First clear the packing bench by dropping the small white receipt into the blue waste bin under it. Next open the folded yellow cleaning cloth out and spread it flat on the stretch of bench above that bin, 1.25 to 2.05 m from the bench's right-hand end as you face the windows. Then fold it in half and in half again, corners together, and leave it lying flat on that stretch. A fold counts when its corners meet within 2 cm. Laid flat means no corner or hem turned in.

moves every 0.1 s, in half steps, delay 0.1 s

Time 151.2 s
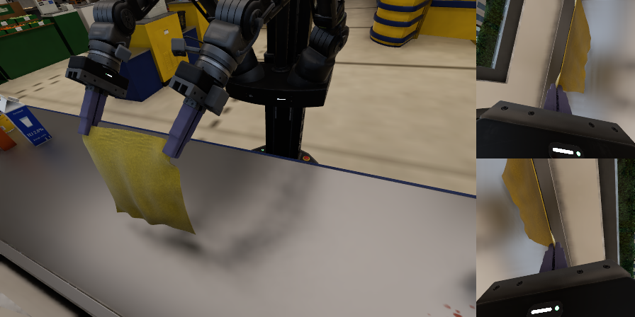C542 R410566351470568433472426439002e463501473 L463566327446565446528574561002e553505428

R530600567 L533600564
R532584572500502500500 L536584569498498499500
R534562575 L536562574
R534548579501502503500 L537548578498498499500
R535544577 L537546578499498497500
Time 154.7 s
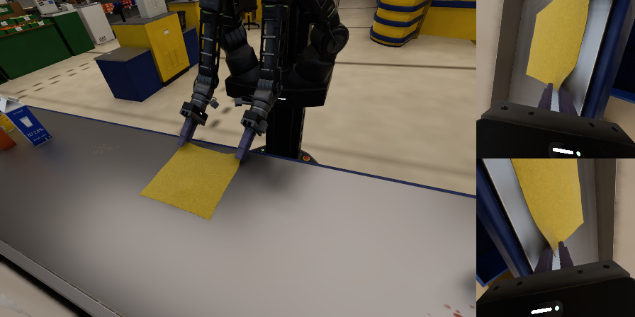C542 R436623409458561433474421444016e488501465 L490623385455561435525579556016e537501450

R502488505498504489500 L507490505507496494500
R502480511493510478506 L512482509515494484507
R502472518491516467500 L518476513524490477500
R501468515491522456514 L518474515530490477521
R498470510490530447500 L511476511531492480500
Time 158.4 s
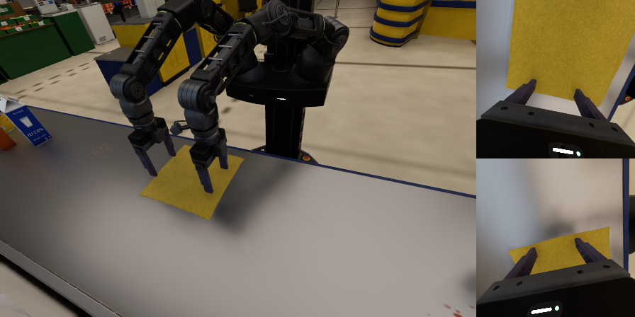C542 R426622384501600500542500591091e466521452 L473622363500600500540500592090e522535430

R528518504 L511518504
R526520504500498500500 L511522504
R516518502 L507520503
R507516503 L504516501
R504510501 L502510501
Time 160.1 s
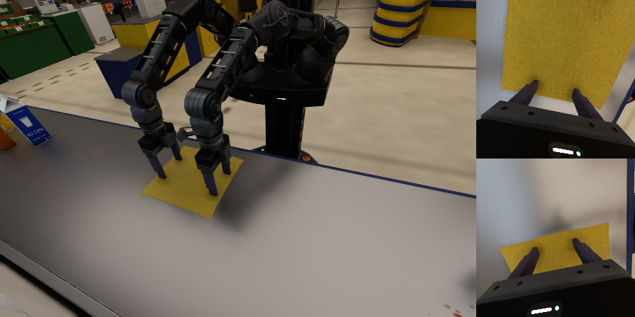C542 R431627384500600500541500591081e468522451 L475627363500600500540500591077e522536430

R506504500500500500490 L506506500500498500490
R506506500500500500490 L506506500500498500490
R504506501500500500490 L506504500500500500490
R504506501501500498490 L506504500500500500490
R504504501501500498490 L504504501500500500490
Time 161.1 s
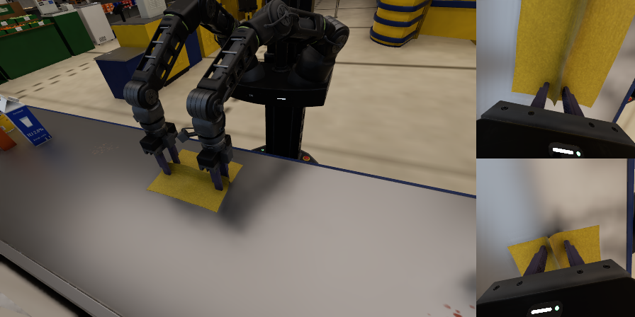C542 R432627384500600500541500591038e469521451 L476627362500600500540500592028e522535430

R506504500501500498490 L506506502500500500490
R506504502501500498490 L506506502500500500490
R504506501500500500490 L506506502500500500492
R504504501500500500490 L506506502500500500493
R501504503500500500492 L504506501
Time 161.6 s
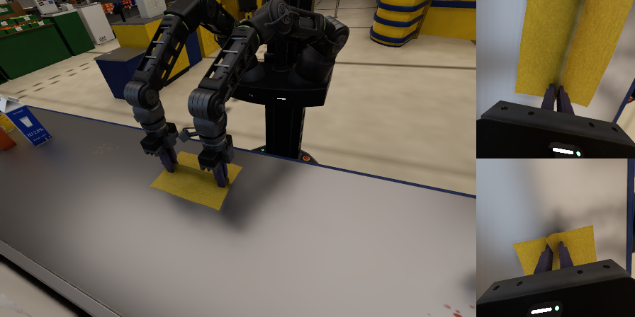C542 R433627383500600500541500591013e469522451 L477627362499600500540500592005e522535430

R501506503500500500494
hold
hold
R501496503 L504496501498498499500
R500484500499500502500 L503484503
R497462497495498502495 L500464504496498500495
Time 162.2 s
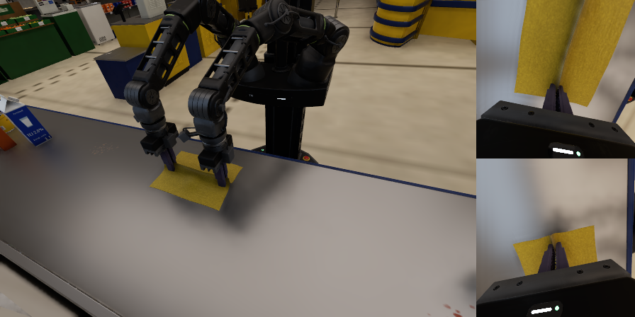C542 R433627383500600500540500591005e469521451 L477627362499600500540500592004e522534430

R496444494492496503500 L500446504493496502500
R493436491490496505500 L497436503492494503500
R490436481487494506500 L495436496490494505500
R485442466480490507500 L493442485485492505500
R479452454473488509500 L488450474481490506500
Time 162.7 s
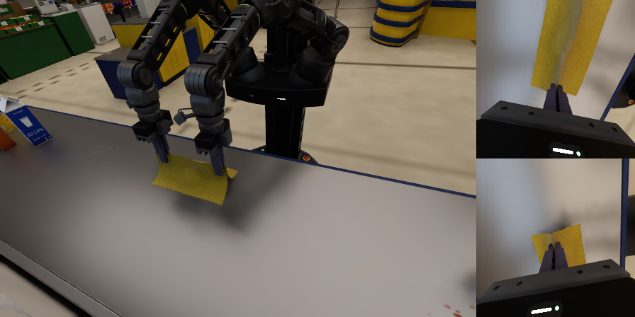C542 R431613380497600492537509592003e470514456 L476613362498600493536507593003e524525436

R476460444469488509500 L483458466476488506500
R474464439463486512500 L481464461474486507500e486498527
R477472442463486512500 L483474466472486506500
R481482454464488510500 L488484476474486507500
R488502476469490508500 L494504493476488506500
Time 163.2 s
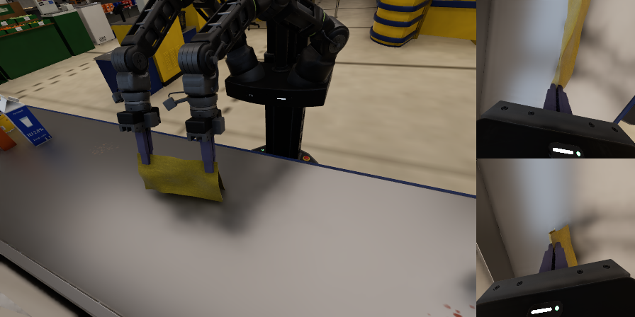C542 R424603365491592462523539589003e467509461 L472602353494596471524529592003e521521443

R496522499472490506500 L499522513479492505500
R503536520474492505500 L506536530479494505500
R507542537477496504500 L510542542481496504500
R512544547480498503500 L509542548484498503500
R512542552477500504500 L511540551484500503500
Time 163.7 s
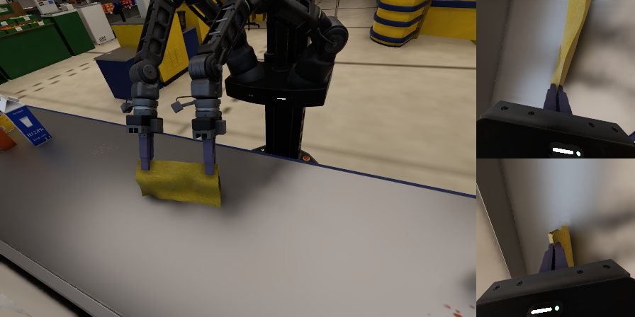C542 R423609366489579440514561578003e456506471 L471609357492588452515548586003e517519458

R512540554477500504500 L511540551484500503500
R511534551477500504500 L511538549487500501500
R509530544477500504500 L510536547489500502500
R511526538480500503500 L510532542489500502500
R509520531485500501500 L509524531491500501500
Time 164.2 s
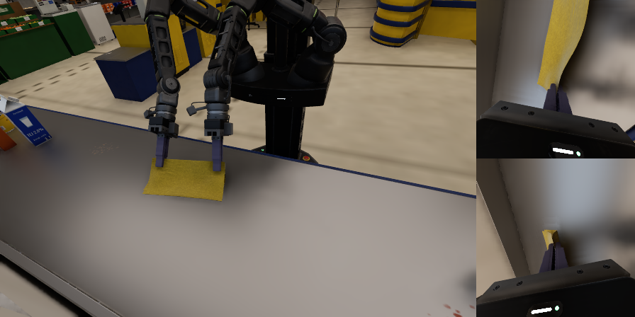C542 R425620380486565425511576564003e433514489 L474620370490580441514560579003e514520474

R506514519489500500500 L507514520493500502500
R503506508
R503502503
hold
L502498501
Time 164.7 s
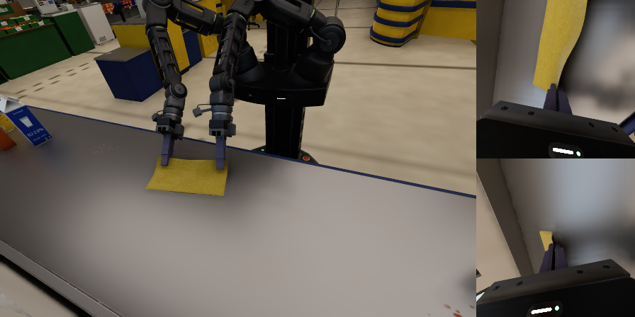C542 R426624385486558420511581557003e427520494 L475624375490577437514564575003e513523481

L502498501500500500511
hold
hold
hold
hold
hold
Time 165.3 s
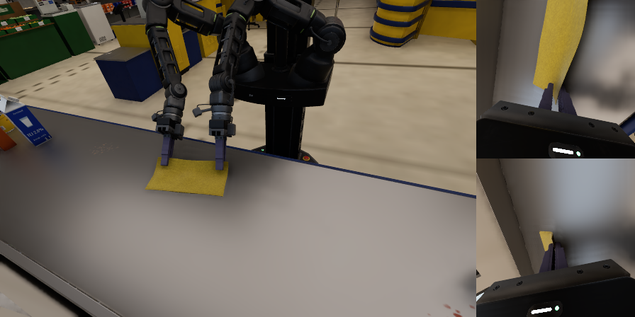C542 R426624385485558420511581557003e427520494 L475624375490577437514564575014e513523481

L503498503
L504492512
L507484522500500500507
L511472532502502501500
R504496501497498503500 L519464539504508501518
R506488502493498512500 L532464529509518504500
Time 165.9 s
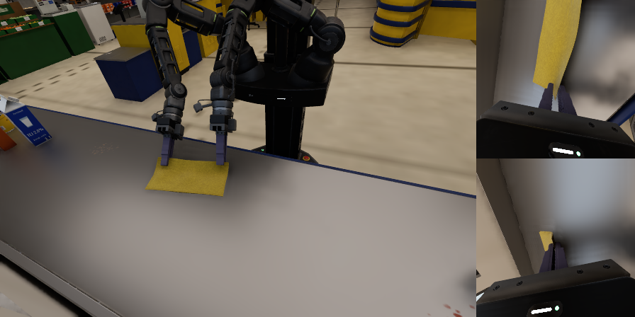C542 R426624385486558420511581557003e427520494 L476621379489577437514564576014e515520484

R509476499486498525500 L543468512516528504526
R517464496482494542500 L553470496521538506500
R524454494478490558500 L557472490525542507530
R530452494479488567500 L560466482524540509500e668444356
R534456496484484569500 L562462477524538511536e664476385
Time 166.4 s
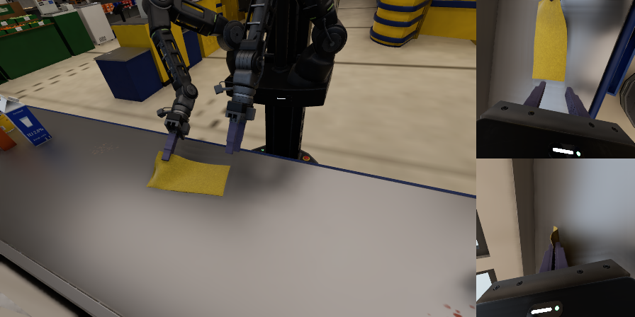C542 R429617384475541412482587546003e428521490 L487612382470585456533553578052e543494459

R534458494490482571500 L563458468524530516500e646496410
R537464493496480571500 L563454458524520520530e617508435
R539470493501480571500 L563456451524512520500
R543474493503480570500 L561458453524510520500
R546478492505480570500 L548466463520508516500
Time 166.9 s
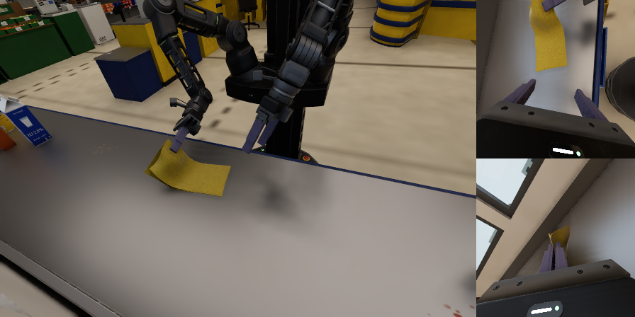C542 R439606382473516405424557531003e432522480 L504601372450585484545542579097e578492438

R548482491506480573500 L533476476513504511500
R549488489509480572500 L514488490506502507500
R550492487512482571500 L505496498
R551498485514486571500
R553504484515490572500
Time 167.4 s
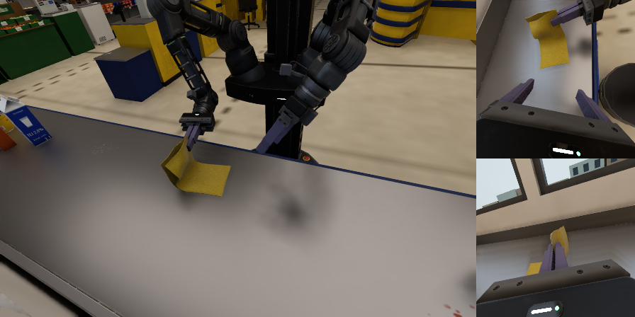C542 R452602379484508402401493516003e440520471 L512596366442581495545538581100e584495434

R552508481517494573500
R551510479522500572500
R550514476524506571500
R550520476527510570500
R543524476528510568500
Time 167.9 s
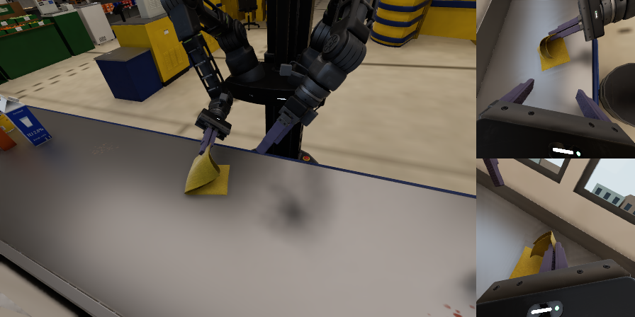C542 R466605373480515403429430504003e456517460 L512596366442581495545538581100e583495434

R538528480531508565500
R529536492535498554500
R522542504540490541500
R514542518543478527500
R511540528544468514500
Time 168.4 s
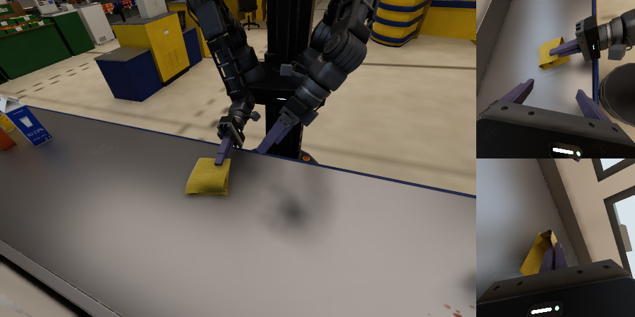C542 R476614368468529410476405478003e475517452 L512596366442581495545538581100e583494434

R508530529536470505500
R505520526525480501500
R503510516513488499500
hold
hold
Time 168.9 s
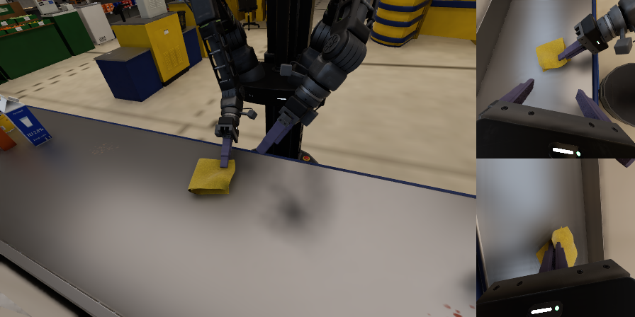C542 R478622374485552416491414449003e471509460 L512596366442581495545538581100e583495434

hold
hold
hold
L499498504
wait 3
R497490501493496502500e485506501 L494506504505496504469
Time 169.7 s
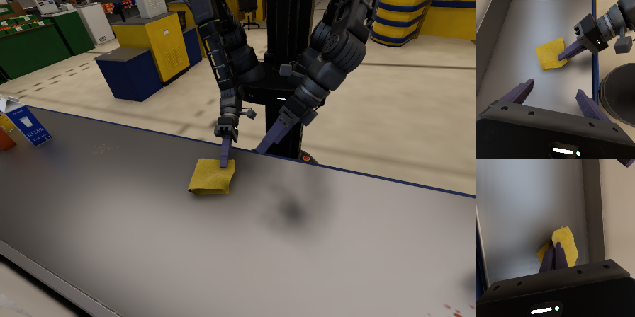C542 R478622374485552416491415449003e471509460 L512596366442581495545538581100e583494434

R492478503484492503500 L488516504512492509460
R485466505471484502500 L478528507519486518460
R485458507464478504500 L470538510525480524460
R488464508467480502500 L466544511530476528460
R493476508476486502500 L467544509532476529460
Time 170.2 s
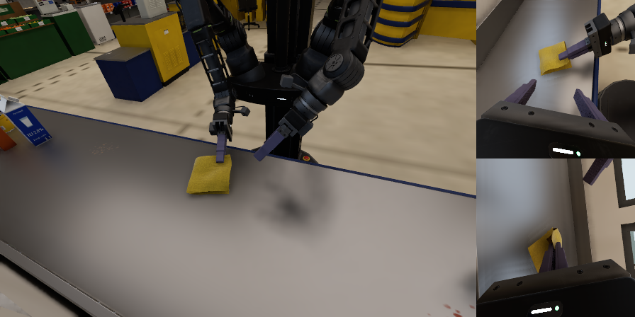C542 R475615375493535407497406465003e463512461 L507602368433574499532531590086e583499427

R496488505 L465544508531478527460
R499496502496498500500 L462542509527480525460
L460538508520482520460
L459536506515486516460
L457534505514490514460
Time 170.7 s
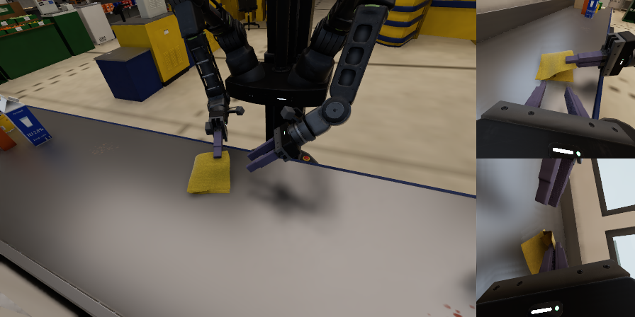C542 R474613376499525403500403475003e460515460 L497614369417556501508510599041e583511415

L460532504513492511500e481540471
L470524506508494507500
L481514504505494504500
L490506503
hold
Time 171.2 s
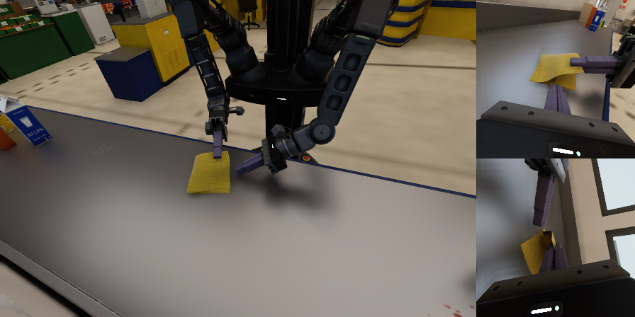C542 R474613376499525403500403475003e460514460 L488622370412548500500500600000e579521408

hold
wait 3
R499498504
hold
hold
hold
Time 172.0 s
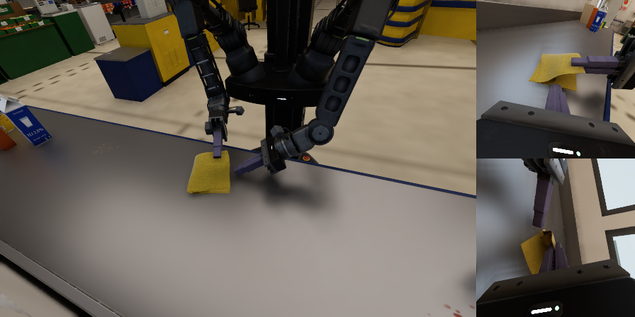C542 R474613376499525403500403475003e460514460 L487623370412548500499500600000e579521408

hold
R502494501 L495498513
R501492503 L488498525
R501492503 L474498529
R499492502 L462498526
L452500518
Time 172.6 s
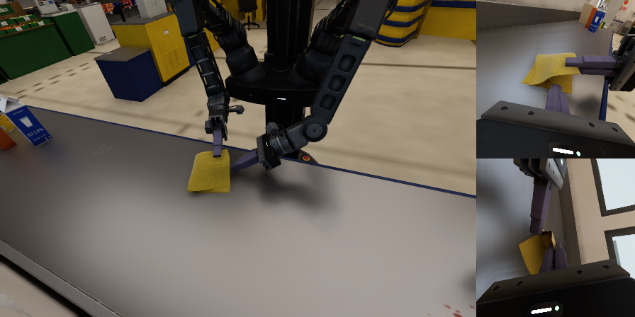C542 R474611376499525403500403475003e460514461 L483623375412548499499500600000e579520408

L450498507
L461498490
R499500502 L472498477
R499504502500500500500 L486498465
R502508501503500499500 L492498459
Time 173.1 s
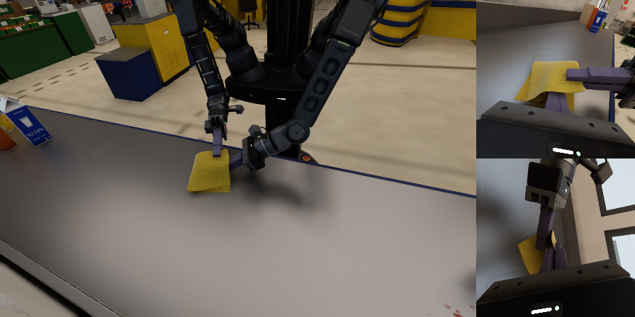C542 R474611376499525403500403475003e460513461 L473623372412548500500500600000e573523407

R502512501509500499500 L499498459
R500518500517500500500 L502498462
R499522502521500501500 L503498463499500502500
R499524502522500500500 L506500466
R501526503523500500500 L511500472
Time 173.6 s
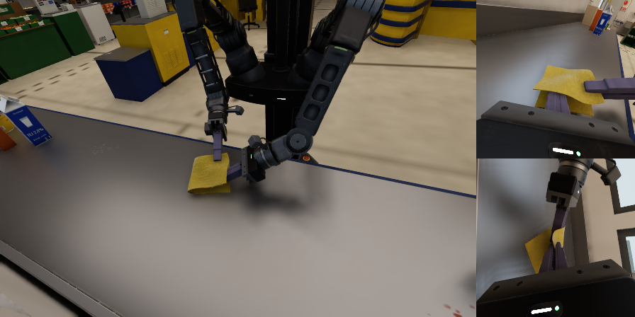C542 R474617376499537407500407463003e461511462 L472623361412547500500500600000e570527405

R499524502523498500500 L511498476
R500518500517500500500 L519496477
R502512501513500501500 L526496478
R501506503 L534498479
R499500502503500499500 L540496479501500498516e506498500
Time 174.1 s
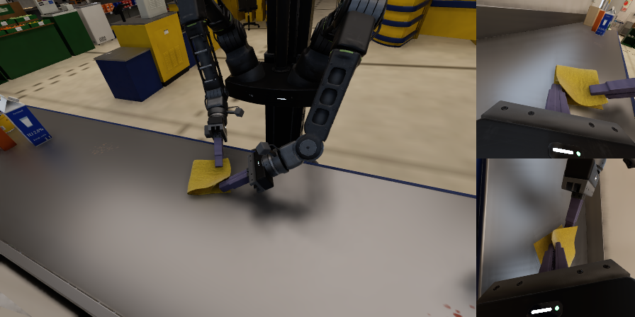C542 R474622376500551414500414449003e463508464 L477622354412547500500500600000e571530404

L544484487499500491500e502476511
L544470497498500482530
L547458511501500470500
L549448518501500464500
L539454517499500468500
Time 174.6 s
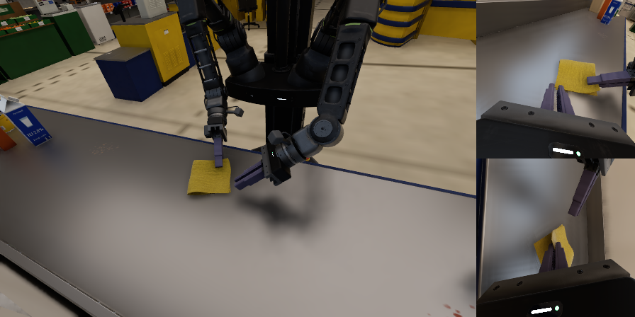C542 R474622376500552415499415448003e463508464 L490615353421561500500500600014e572520409

L527468513500500477500
L514484508501500487500
hold
hold
hold
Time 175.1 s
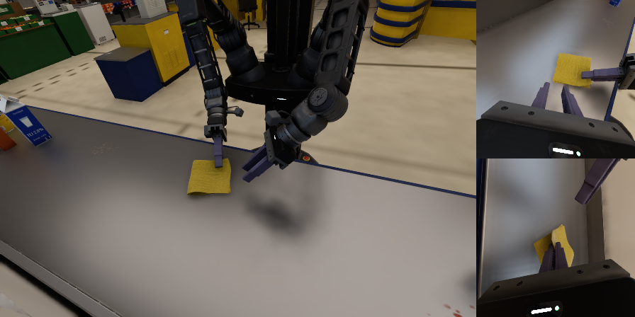C542 R474622376500552415499415448003e463508464 L495610354431572499499500600030e570509417

L482498508499500491506
L460496515501500481512
L435496525500500472500
L420496530501500464516
L413494531500500461500e382518545
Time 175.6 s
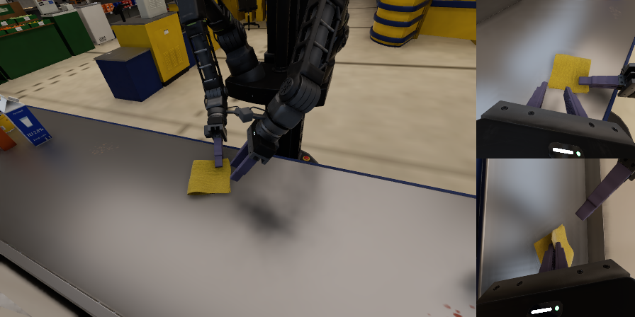C542 R474622376500552415499415448003e463508464 L485610358443582500499500600046e560508421

L414496529498500461500
L419502527498500465500
L429510522500500472500
L446528514500500483500
L461544507500500494503
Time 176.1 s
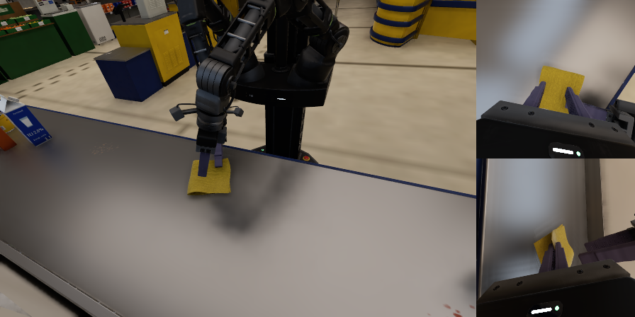C542 R474622376500552415499415448003e463508464 L463611365472596500500500600048e532519430

L480546503
L491540501
L497532501
L502530501
L504524501
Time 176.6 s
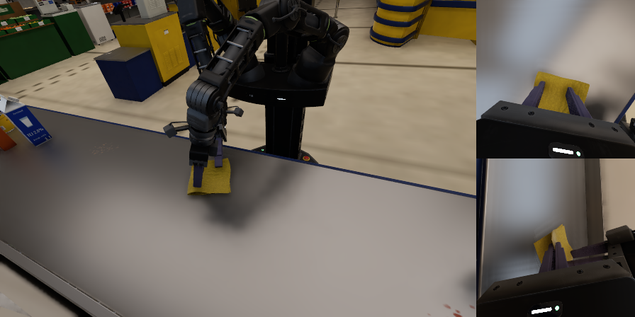C542 R474622376500552415499415448003e463508464 L458622365473596500500500600051e527529428

L504518501498500499497
R502496501499500502500 L504514501498500499509
hold
hold
R500494500
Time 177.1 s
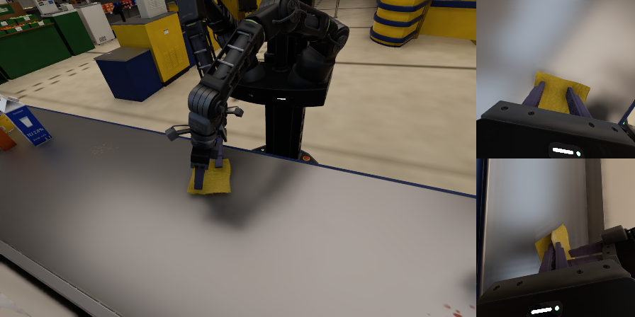C542 R474623376500553415499415447004e463508464 L459624365473596500500500600050e527530427

hold
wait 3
R502498501500500500500
hold
hold
hold
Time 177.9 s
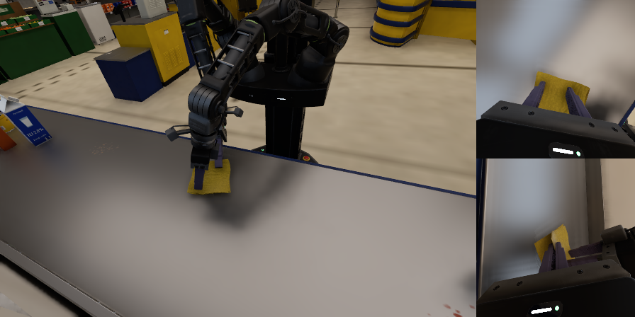C542 R474623376500553415498415447004e463508464 L458624365473596500500500600050e527530427

R501498503499500502510
hold
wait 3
L503506503
R500498504
R501494513
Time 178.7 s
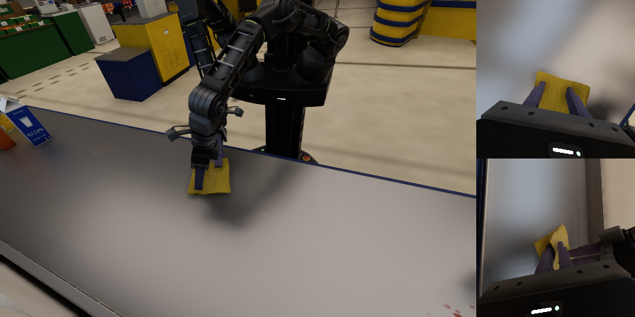C542 R474622376500552415499415448014e463508464 L459625365473596499500501600050e527530427

R501490526499500502500
R501488541
R500482551504500500507
R496474554513500499500
R489466551525500501533 L503502503
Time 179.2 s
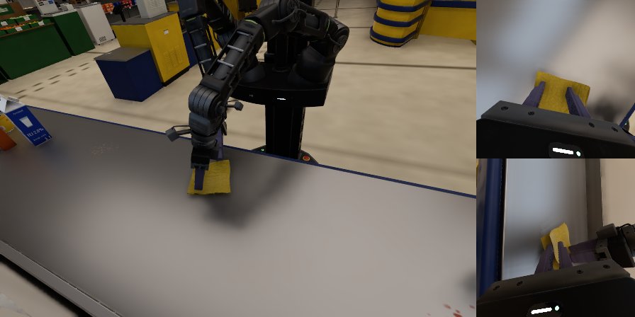C542 R474620384500553415499415447014e462504469 L459625365473596499500501600050e527530428

R478456541540500502500 L504490501
R475448533549500501540 L507478503502500501508
R481446523544500497532 L512464502
R489448513537498497500 L516454502499500502500
R486452508532498499500 L527452502497502503520
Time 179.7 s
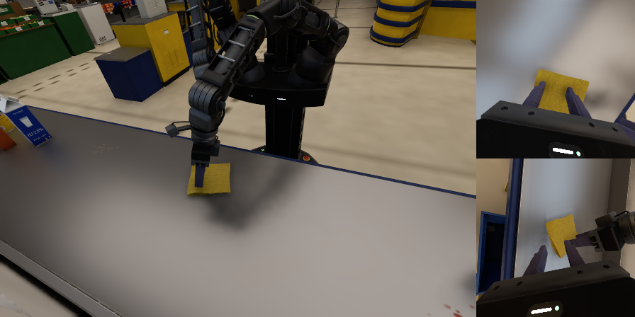C542 R468608394500578438499438422046e469490491 L460621365473596500500500600050e528527428

R487460506525500501500 L551450502495506507500
R490472505517502500500 L573450504492508510524
R497486503508502501500 L588452506491508514500
L593454508491508514518e586426516
L596456506491510514500e588438516
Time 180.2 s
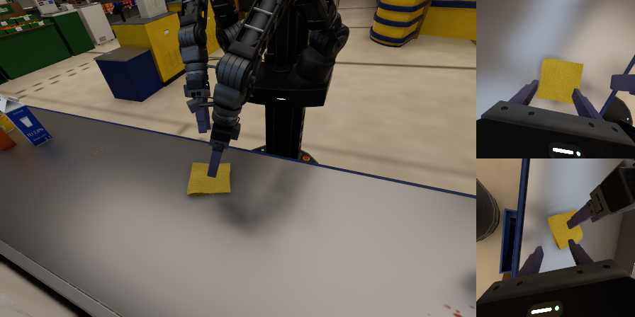C542 R465599396500589455499455411060e478487493 L475607365465594496504506600082e543508432

L594460506491510512509
L590462506493508512500
L575466505494508511500
L554474504495506507500
L533484504499504504500
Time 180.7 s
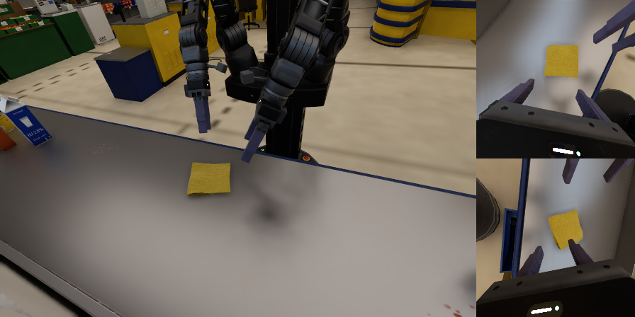C542 R465599396500589455499455411060e478487493 L499597367453588491511516598100e567494436

L514494503
hold
hold
hold
hold
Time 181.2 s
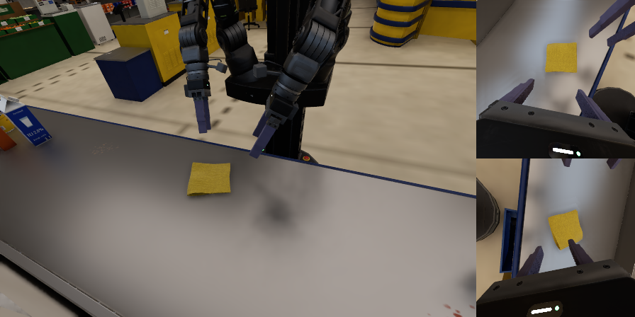C542 R465599396500589455499455411060e478487493 L503595367451587492513517598100e572493437

hold
hold
hold
hold
hold
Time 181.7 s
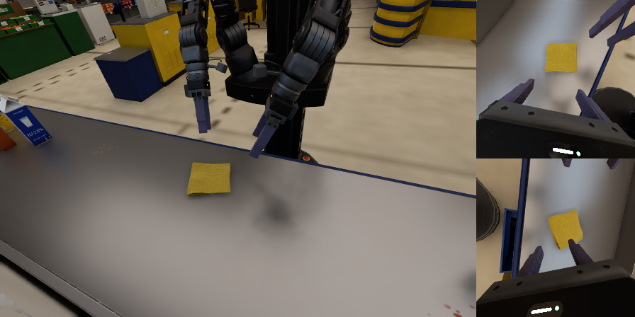C542 R465599396500589455499455411060e478487493 L503595367451587492513517598100e572493437

hold
hold
hold
hold
hold
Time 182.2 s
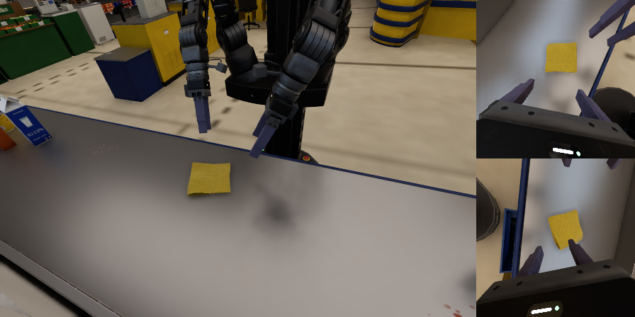C542 R465599396500589455499455411060e478487493 L503595367451587492513517598100e572493437

done
